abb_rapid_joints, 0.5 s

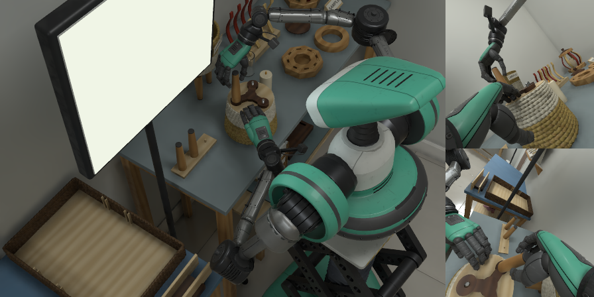R joints 105 41 -94 84 120 -63 -38, 540 -83 242, -1 0 -100, 24 97 0, 34, tips 15 22 125, 21 71 126, 4 72 125, -13 72 122, -28 75 109. L joints 29 32 -68 121 138 44 -102, 441 -79 115, 64 -42 -65, -59 28 -76, 78, tips 15 0 124, 21 -93 126, 4 -93 125, -13 -94 121, -28 -95 107. Torso joints 275. Base. Camera -351 832 1506, 45 -43 -78, -72 -69 -4
T_ROB_R: MoveAbsJ [105.4,40.8,-94.3,83.9,119.7,-63.2,-37.9], vmax, fine, tool0;
T_ROB_R: g_MoveTo 34.0;
T_ROB_R: Set_thumb [14.8,22.3,124.8];
T_ROB_R: Set_index [20.6,70.8,125.7];
T_ROB_R: Set_middle [4.3,71.8,125.5];
T_ROB_R: Set_ring [-12.9,72.2,121.5];
T_ROB_R: Set_little [-28.0,74.6,109.3];
T_ROB_L: MoveAbsJ [28.8,32.1,-67.7,121.0,138.1,44.3,-102.0], vmax, fine, tool0;
T_ROB_L: g_MoveTo 77.8;
T_ROB_L: Set_thumb [15.2,-0.3,124.1];
T_ROB_L: Set_index [21.0,-93.1,126.0];
T_ROB_L: Set_middle [4.0,-93.0,125.2];
T_ROB_L: Set_ring [-12.9,-94.4,121.5];
T_ROB_L: Set_little [-28.0,-95.4,106.8];
Set_torso [274.8];
Set_base [0.0,0.0,0.0];

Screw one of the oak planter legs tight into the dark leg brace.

T_ROB_R: MoveAbsJ [105.6,41.3,-94.4,84.6,119.3,-62.8,-36.9], vmax, fine, tool0;
T_ROB_R: g_MoveTo 12.6;
T_ROB_R: Set_thumb [15.6,38.9,121.6];
T_ROB_R: Set_index [20.7,58.5,123.9];
T_ROB_R: Set_middle [4.3,62.5,124.8];
T_ROB_R: Set_ring [-12.9,59.4,121.6];
T_ROB_R: Set_little [-27.7,61.5,109.4];
T_ROB_L: MoveAbsJ [29.0,32.1,-67.8,120.6,139.3,44.4,-102.2], vmax, fine, tool0;
T_ROB_L: g_MoveTo 62.8;
T_ROB_L: Set_thumb [15.2,0.2,124.7];
T_ROB_L: Set_index [21.0,-92.2,124.9];
T_ROB_L: Set_middle [3.9,-79.6,124.6];
T_ROB_L: Set_ring [-13.0,-94.2,121.5];
Set_base [0.1,0.0,0.0];
